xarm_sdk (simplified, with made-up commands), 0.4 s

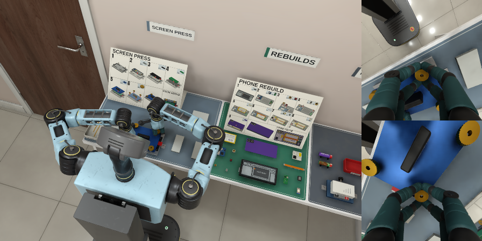R 441 17 50, 0 0 -100, 84 55 0, 0, tips 19 -6 131, 19 7 131, -19 7 131, -19 -6 131. L 339 137 50, 0 0 -100, 49 87 0, 0, tips 19 5 131, 19 -8 131, -19 -6 131, -19 7 132. Base. Camera -315 -275 1399, 53 12 -84, 27 -96 3
right.set_servo_cartesian([440.9, 17.4, 49.9, -179.9, -0.1, 123.1])
right.set_gripper_position(0)
right.move_thumb(19.0, -5.8, 130.9)
right.move_index(18.6, 6.9, 130.5)
right.move_middle(-18.6, 6.6, 130.7)
right.move_ring(-18.6, -6.5, 130.6)
left.set_servo_cartesian([338.9, 136.9, 50.4, -179.8, -0.2, 150.8])
left.set_gripper_position(0)
left.move_thumb(19.1, 5.5, 131.2)
left.move_index(18.6, -8.5, 131.1)
left.move_middle(-18.6, -6.0, 131.3)
left.move_ring(-18.6, 7.2, 131.7)
base.move(0.0, 0.0, 0.0)

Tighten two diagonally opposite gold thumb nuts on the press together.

right.set_servo_cartesian([440.3, 17.5, 50.0, -179.7, -0.1, 67.8])
right.move_thumb(18.2, 5.6, 125.4)
right.move_index(18.6, -9.1, 122.3)
right.move_middle(-18.6, -8.8, 122.3)
right.move_ring(-18.6, 10.2, 122.2)
left.set_servo_cartesian([338.7, 136.7, 50.1, -179.7, -0.2, 95.2])
left.move_thumb(19.0, -7.3, 124.4)
left.move_index(18.6, 11.2, 121.1)
left.move_middle(-18.6, 14.0, 120.3)
left.move_ring(-18.6, -13.4, 120.7)
